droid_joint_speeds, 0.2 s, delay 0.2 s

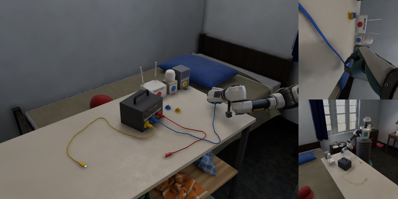R joints 4 43 106 -14 -94 22, 371 -578 32, -42 -60 -68, 82 -57 0, 0, tips 13 36 124, 19 58 127, 6 44 66, -10 40 59, -21 40 53. Torso joints 243. Base. Camera 993 525 767, -19 -84 -51, -97 23 -1

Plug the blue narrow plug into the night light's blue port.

[0.01, 0.03, 0.03, 0.03, -0.04, -0.01, 1.00, -0.005, -0.001, 0.001, -0.003, 0.005, 0.004, 0.000, 0.005, -0.008, -0.005, 0.004, -0.002, -0.002, 0.005, -0.005, 0.000, 0.000, 0.000, 0.00]
